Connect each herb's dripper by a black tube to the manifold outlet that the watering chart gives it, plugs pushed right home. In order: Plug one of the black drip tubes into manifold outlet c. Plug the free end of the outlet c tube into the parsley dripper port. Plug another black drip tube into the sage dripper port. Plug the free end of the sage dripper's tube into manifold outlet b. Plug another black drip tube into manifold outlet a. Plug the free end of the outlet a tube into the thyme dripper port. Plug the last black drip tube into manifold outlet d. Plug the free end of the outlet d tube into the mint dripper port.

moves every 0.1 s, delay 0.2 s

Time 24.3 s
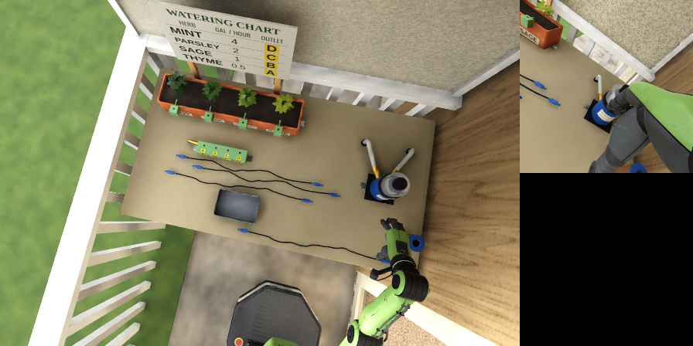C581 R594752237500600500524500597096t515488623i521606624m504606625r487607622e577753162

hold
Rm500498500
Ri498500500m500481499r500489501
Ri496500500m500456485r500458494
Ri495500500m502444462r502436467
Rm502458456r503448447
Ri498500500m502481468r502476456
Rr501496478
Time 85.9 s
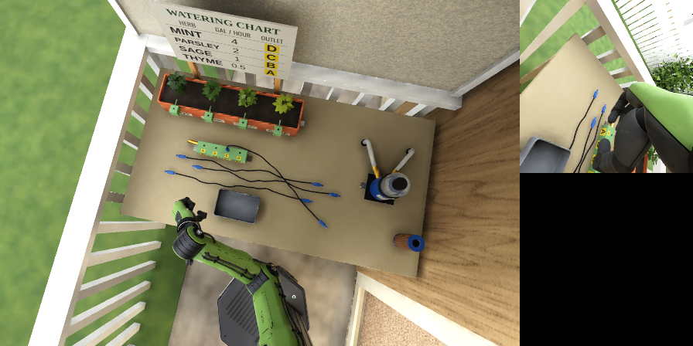C581 R434754259533587536410518539016t517526606i517569608m507543574r490540566e490746206

B500500554
R501500500 B500500545
B500500534
B500500522
B500500510
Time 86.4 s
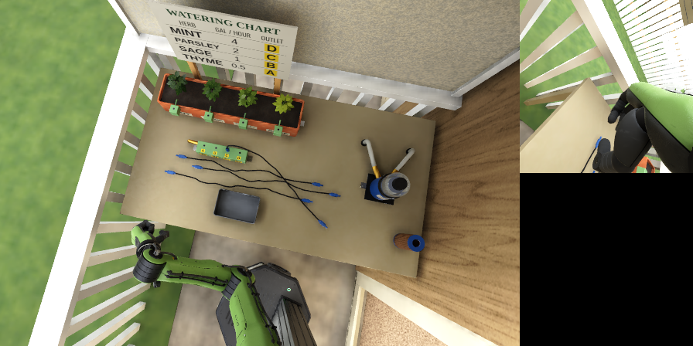C581 R407754243525587543404518520016t517526606i517569608m507543574r490540566e475746203

R501500500 B502500497
B506500481
B511500464
R500501501 B516499449
R500501502500501500500 B519499438
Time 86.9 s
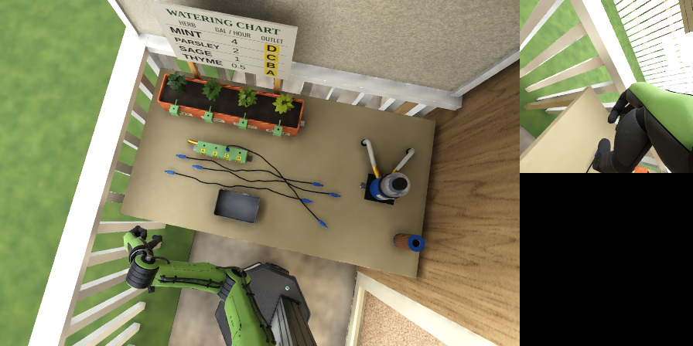C581 R406754244525587543404518520016t517526606i517569608m507543574r490540566e475746204

B522499431
B523498427
B523498427
B521498432
B519499440
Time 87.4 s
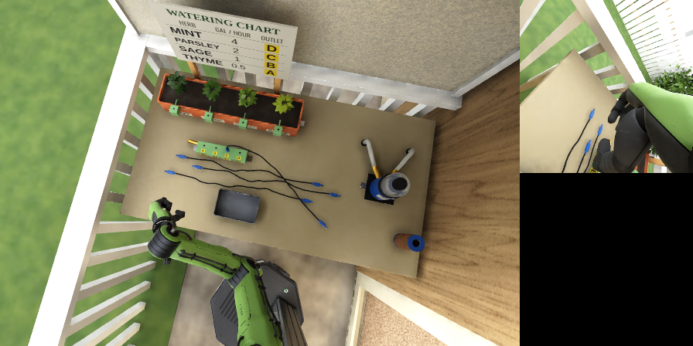C581 R429754268535587535412518543016t517526606i517569608m507543574r490540566e487746213

B516499450
R500499499 B512499464
B507500479
hold
R499499499500500500500
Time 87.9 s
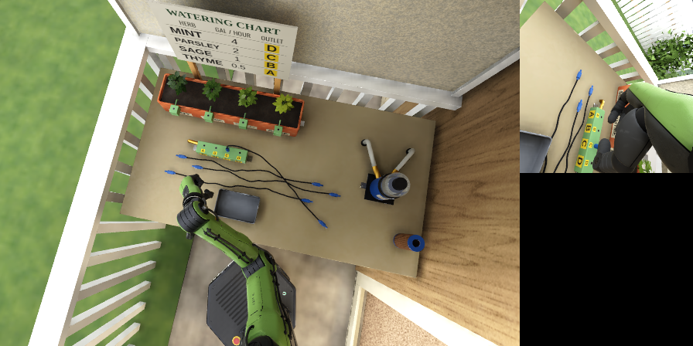C581 R449754282541587528421518559016t517526606i517569608m507543574r490540566e495746217

hold
hold
hold
R509503497500505501500
R519505494500510502500
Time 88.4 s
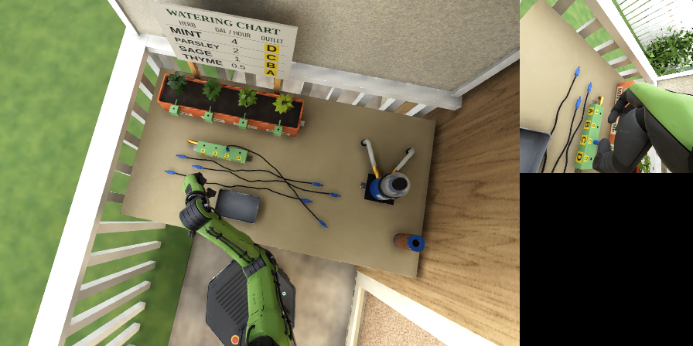C581 R450754282541587528421518559016t517526606i517569608m507543574r490540566e495746217

R530508490500514502500
R538511488500517502500
R544514486500519500500
R548516485499519499500
R549517484499518496500
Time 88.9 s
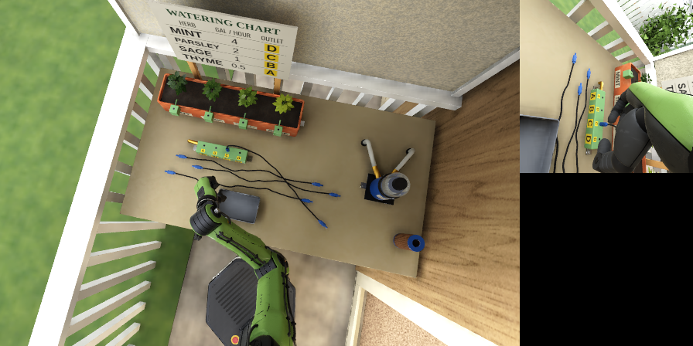C581 R461757278542588520433516573016t517526606i517569608m507543574r490540566e507747215

R550517485499517495500
R550517485499516493500
R549518485499515492500
R549518485499515492500
R549518484499516492500
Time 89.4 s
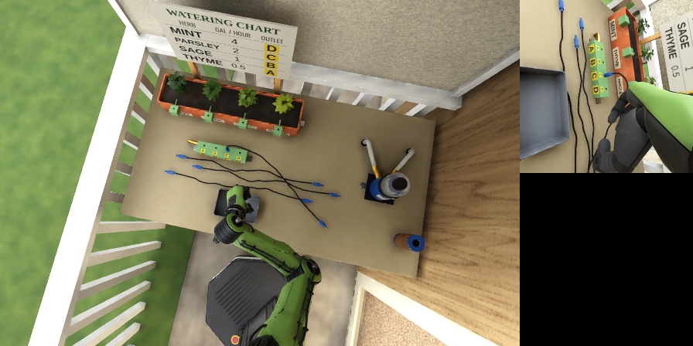C581 R490767269553585502464521591016t517526606i517569608m507543574r490540566e535742209

R550517484500516491500
R549517484500516491500
R549518485501516491500
R548519485502517492500
R546518485503517492500
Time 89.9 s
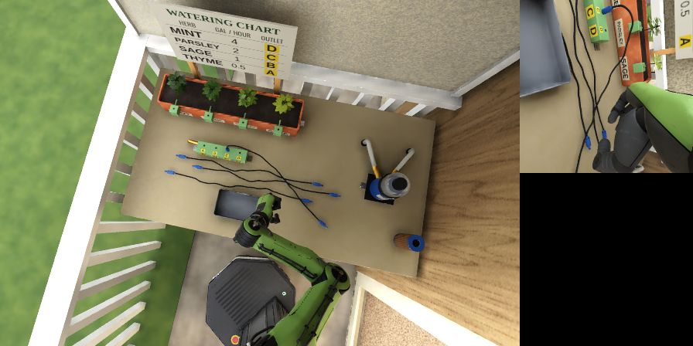C581 R516776260563576485495524597016t517526606i517569608m507543574r490540566e552733205

R544517486504518493500
R541516487505518494500
R537516488506517495500
R533515489507517496500
R530514489508517496500
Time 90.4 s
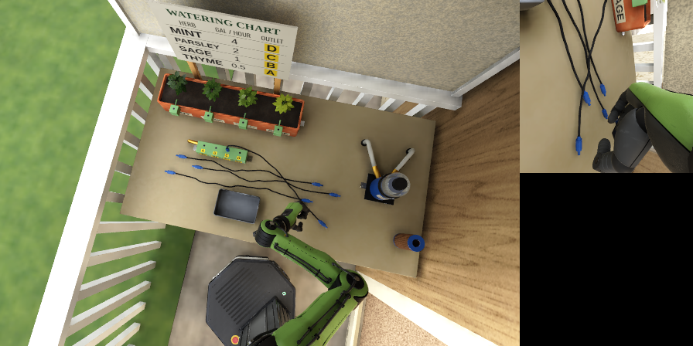C581 R540786252565570469529515595016t517526606i517569608m507543574r490540566e560727202

R526514491509516497500
R522514492509515498500
R516511494509513499500
R511509495507510499500
R507506497505507500500
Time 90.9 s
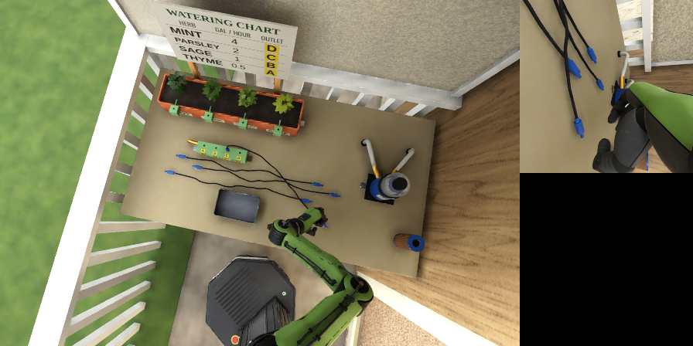C581 R554794247558572462556499583016t517526606i517569608m507543574r490540566e561727199

R505504498504505500500
hold
hold
hold
R501506503
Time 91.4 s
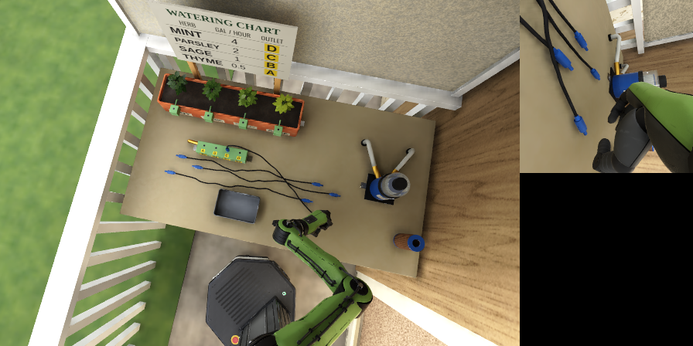C581 R557796246554575462564493577016t517526606i517569608m507543574r490540566e561727198

R503513505499501502500
R504519505499502503500
R504522505499502504500
R503521503
R501516502499501503500
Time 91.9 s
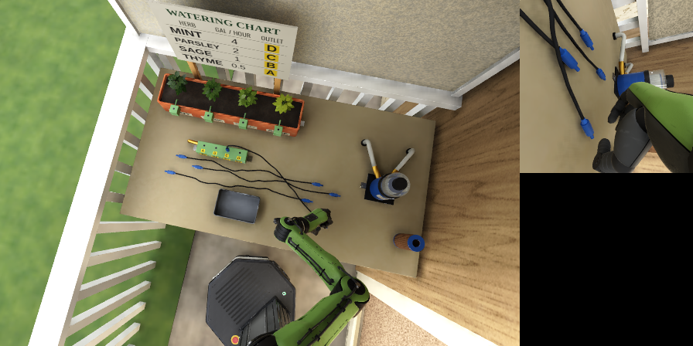C581 R558802248551576460565496576016t517526606i517569608m507543574r490540566e558731198

R500511501500501502500
R500508501
R500505500500500501500
R500503499
hold
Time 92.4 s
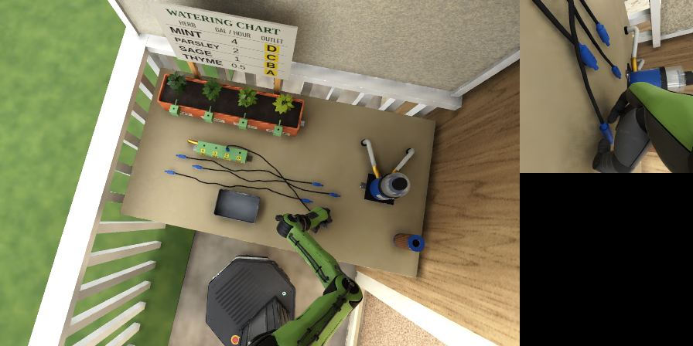C581 R558809248548577458567500574016t517526606i517569608m507543574r490540566e555733198

Ri500499500
hold
hold
Rt501504500i501495500
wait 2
Ri500496501
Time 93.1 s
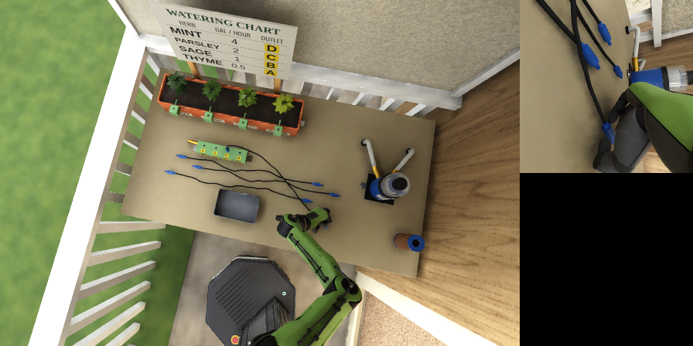C581 R558810248547577458567500575012t517528606i517566607m507543574r490540566e555733198

Rt500502501i500496501
Ri500496501
R500502499t500503500i500495500
Ri501495500
Rt501503500i501495500
Ri501495500
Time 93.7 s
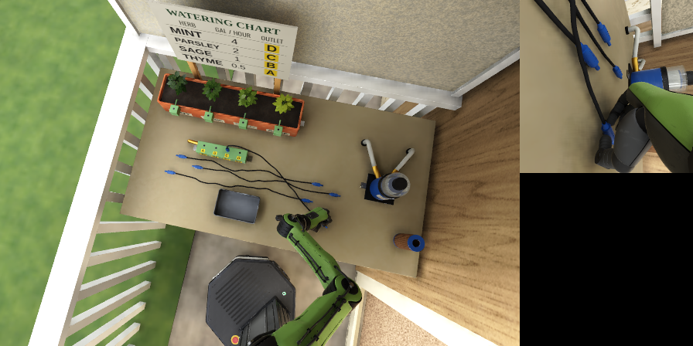C581 R558809249547577458567500575006t517532606i518562608m507543574r490540566e555733198

Rt500503500
Rt500499500i500499500
Rt501504497i501495497m500500498r500501498
Rt502510494i502489494m500500497r500500497
Rt502515492i503485492m500500497
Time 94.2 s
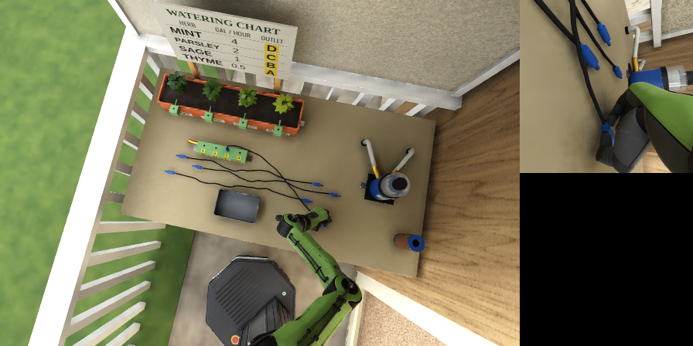C581 R558809249547577458567500574003t517534606i518560607m507543574r490540566e555733198

Rm500500497r500500497
Rt502515492i503485492m500500497r500500497
Rm500500497
Ri503484492m500500497r500500497
Rm500500497
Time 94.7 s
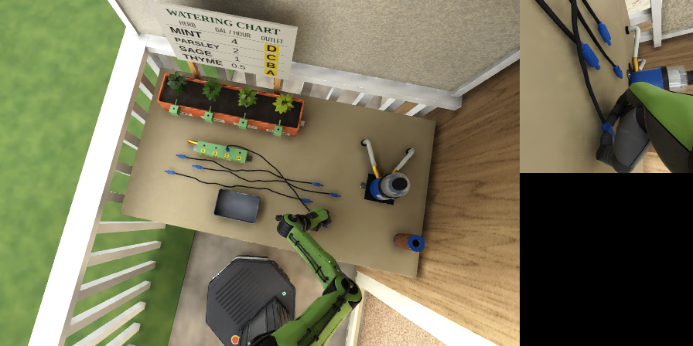C581 R558810248547577458567500574002t517535605i518559607m507544569r490540561e555733198

hold
R499500501501500500500m500500497r500501497
R498497503503500501500
R496492508507500501500
R493486513511500502500t502514492i503486492m500501498r500501499
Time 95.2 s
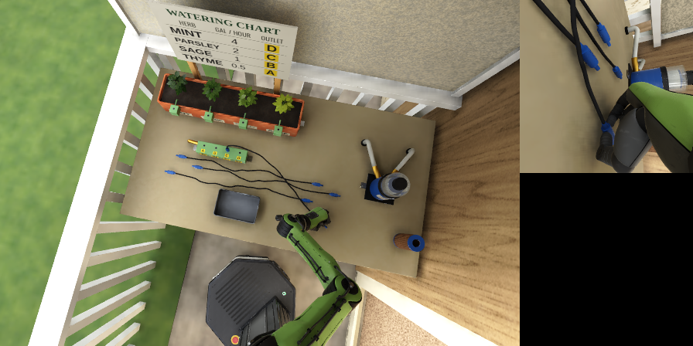C581 R558809249547579460567499574002t517534606i518559608m507544565r490541557e556733198

R489482518514501504500t501509495i502490495
R484481522516501506500t501506496i502493496m500501498r500501499
R482480526517500507500r500501499
R481481528518500509500
R480483529517501510500
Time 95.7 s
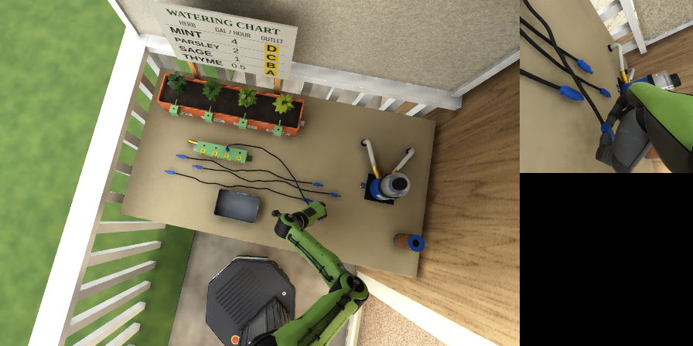C581 R551801260539590481568486572002t518534606i519558608m507545562r490542556e559728201

R479485529516501511500
R479485530516501511500
R479485531516501512500
R478486531515501513500
R478487531514500514500t500507497i500493496
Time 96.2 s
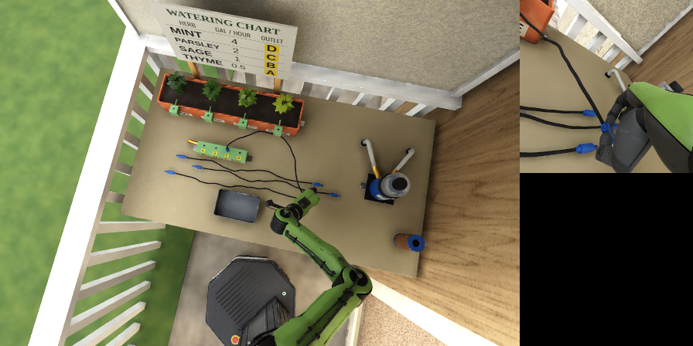C581 R539793277520598509573479565002t518534606i519558608m507545562r490543555e560724207

R478486531514500514500t501509496i501491495
R478486531514501515500t501508496i501492495
R478487532513501515500t501509496i502491495
R478487533512500515500t501511495i502490494
R477486533512499516500t501513494i502488493
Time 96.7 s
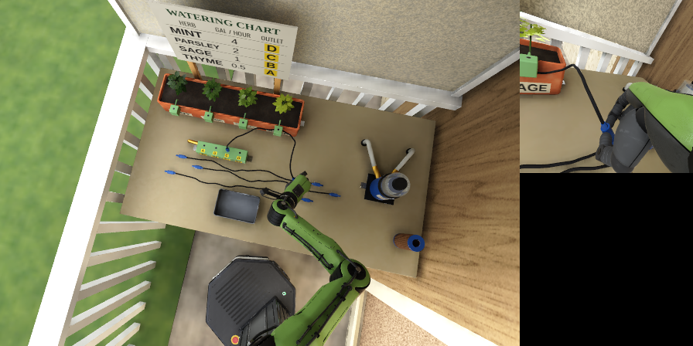C581 R526786294495594532579484559002t518534606i519558607m507545562r490543555e558723212

R477485534512498516500t501514493i502487492
R477485535511498516500t502516491i502485490
R476485536511497516500
R475484538511496516500t502517490i504484490
R474484540511494515500
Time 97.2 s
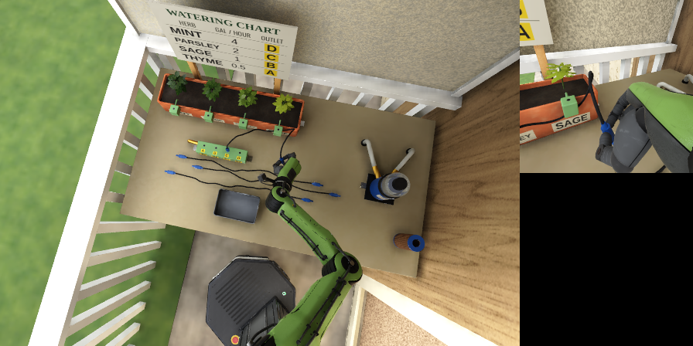C581 R512778313467581549580496560002t519534606i518558607m507545562r490543555e552725217

R473484542511493514500
R473486543511492512500
R475489539510491509500
R480493532509492506500
R486497523507494504500
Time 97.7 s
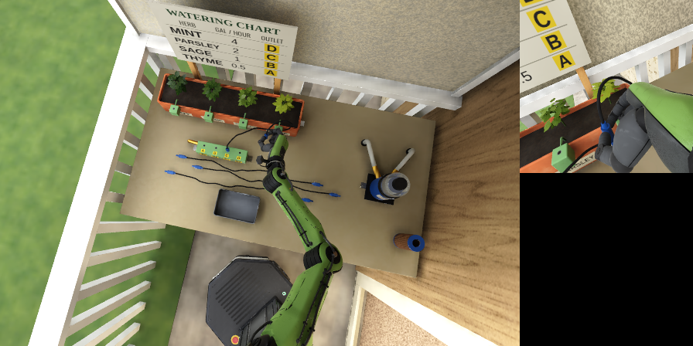C581 R497771335443560556572502570002t519534606i518558607m507545562r490543555e538730225

R491499515504496502500
R495500508502498500500t500515492i503486492
Rt499511495i502490495r500501500
Rt499508496i502492496
Rt499508496
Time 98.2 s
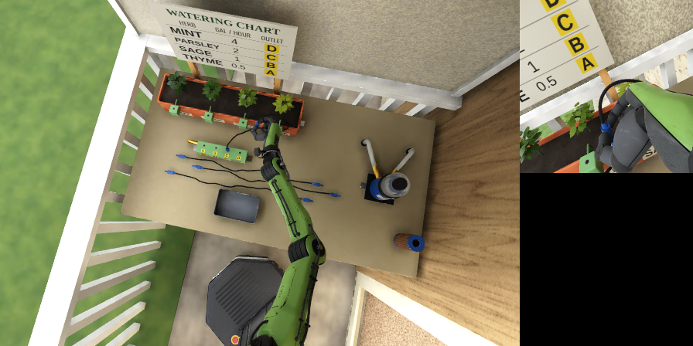C581 R492770342437554556567500574002t519534606i518558608m507545562r490543555e530732228

hold
Ri501492496
hold
R501500501
hold
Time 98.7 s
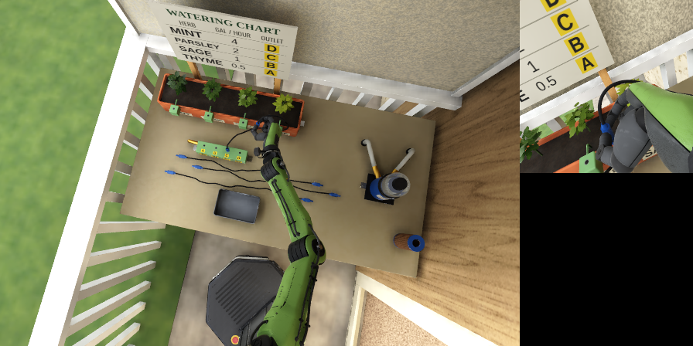C581 R492770342437554556567500574002t518534606i519558608m507545562r490544555e530732228

hold
hold
hold
R493501502
R487502504499499499500
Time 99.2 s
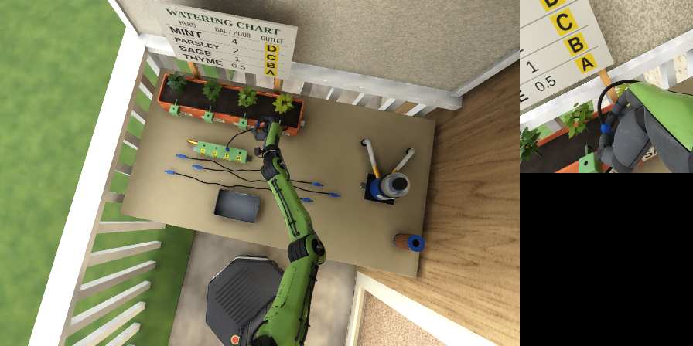C581 R492770342438554557567500574002t518534606i519558608m507545562r490544555e530732228

R482503506498500498500
R480503507497500497500
R478504508496500495500
R479505508495500494500
R483505506496500496500
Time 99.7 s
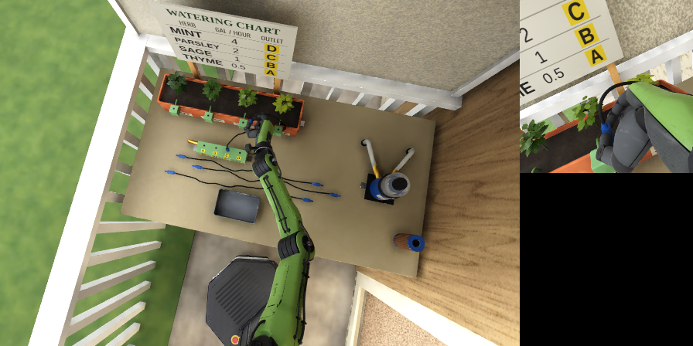C581 R483772345440559554567500574002t517534606i519558608m507545562r490544555e519733232

R487506504498499498500
R492506502499499499500
R496506501500499499500
R499505500
R500504500
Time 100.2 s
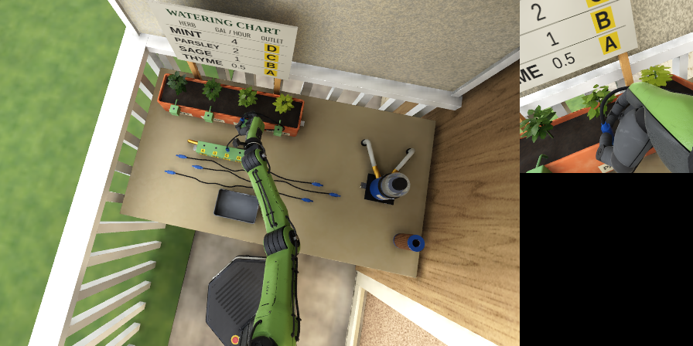C581 R477775347442563551566500576002t518534606i519558608m507545562r490544555e511732235

R500502500500500500500
R500503500
R500504500
R499505500500499500500t501509496i501491496
R500507500t501511495i501489494
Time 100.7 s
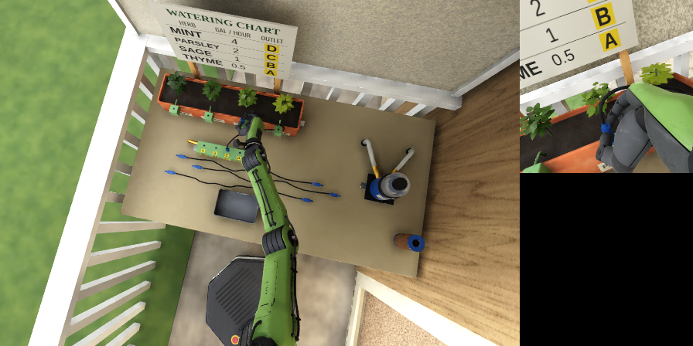C581 R477776347441563551565500576002t518534606i519558608m507545562r490544555e510732235

R500508500t501512494i502488493
Rt501514493i503486492
Rt501516492i503485491
Rt501517491i502484490
hold
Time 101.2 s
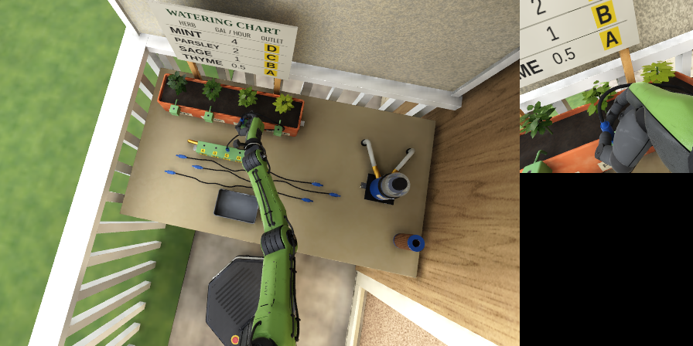C581 R477777347441563550565499576001t519535606i519558607m507545562r490544555e509731236

hold
hold
R501502499
R501499499499501500500
R501496499
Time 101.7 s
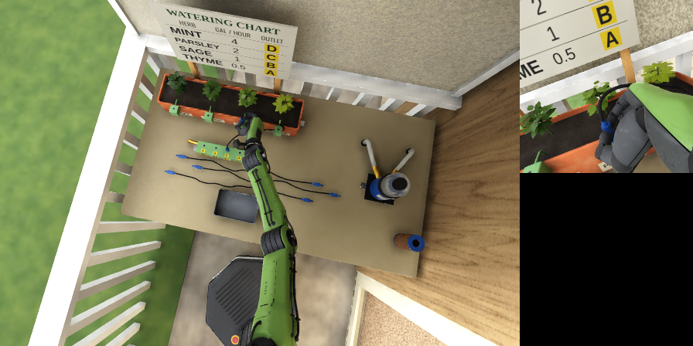C581 R477777347441563550565499576001t519535606i518558607m507545562r490544555e510732235

R501493499500501500500t500515492i503485491
R500493499t499510495i502489494
Rt499507497i501492496
hold
Ri502492496
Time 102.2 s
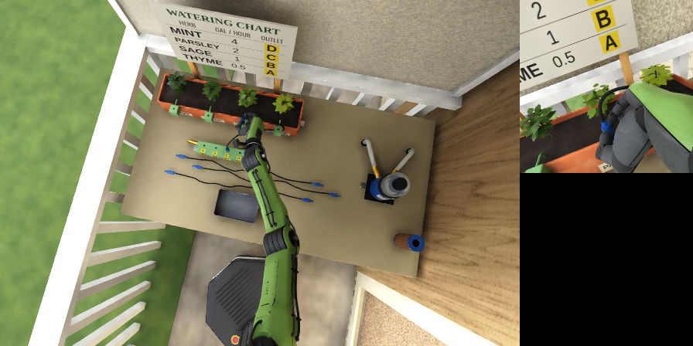C581 R477775347442563551566500576001t518535606i518558608m507545562r490544555e511732235

hold
hold
R500500501502499502500
R500501503504499505500
R500502503505498505500
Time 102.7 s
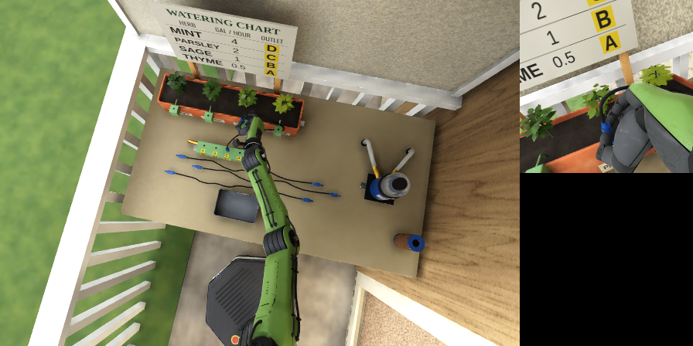C581 R477775347441562551565500576002t518535606i519558608m507545562r490544555e511732235

R500503501504498504500
R500503500502499503500
R500503500
R500503500
R500503500
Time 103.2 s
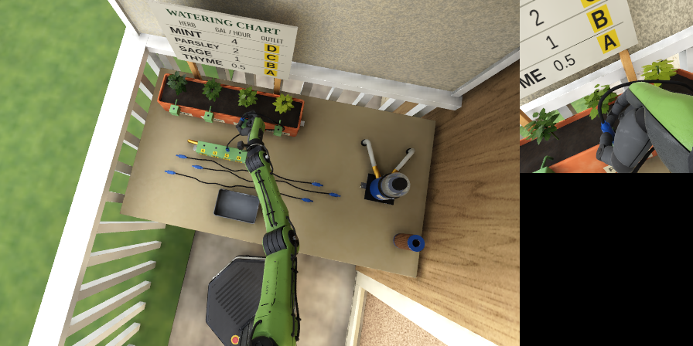C581 R477776348436555553564500577002t517535606i519558608m507545562r490544555e511732235

R499503500
R499504499500499500500
R499505499t501508496
R499506499i501491495
Rt501510495i501489494
